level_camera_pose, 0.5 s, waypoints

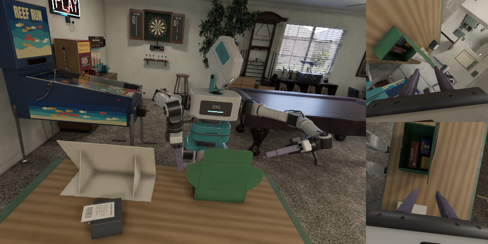R 33 511 755, 19 98 2, 2 1 -100, 59. L 416 448 779, -95 32 -6, -15 -57 -81, 50. Base. Camera 1548, 3 38 92, 100 -9 0
R508628439519598502502501400059 L604612445405532494485443419050 B500500500

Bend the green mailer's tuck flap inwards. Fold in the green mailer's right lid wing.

R508628439519598501502501400059 L601609441402517498500491400050
